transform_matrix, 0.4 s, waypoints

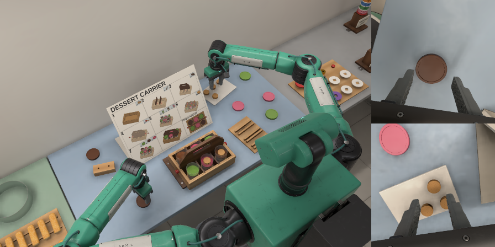R 720 -228 97, -2 0 -100, -1 100 0, 42. L 432 334 52, 1 0 -100, 96 27 1, 61. Base. Camera -158 456 1280, 52 -30 -80, -53 -84 -3
right matrix: -1.000 -0.008 -0.016 0.720 -0.008 1.000 -0.004 -0.228 0.016 -0.003 -1.000 0.097; gripper: 0.042
left matrix: -0.268 0.963 0.010 0.432 0.963 0.268 -0.005 0.334 -0.007 0.008 -1.000 0.052; gripper: 0.061
base: 0.000 0.000 0.000

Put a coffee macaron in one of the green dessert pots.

right matrix: -1.000 -0.008 -0.010 0.719 -0.008 1.000 -0.004 -0.227 0.010 -0.004 -1.000 0.026
left matrix: -0.268 0.963 0.009 0.432 0.963 0.268 -0.005 0.334 -0.007 0.008 -1.000 0.052
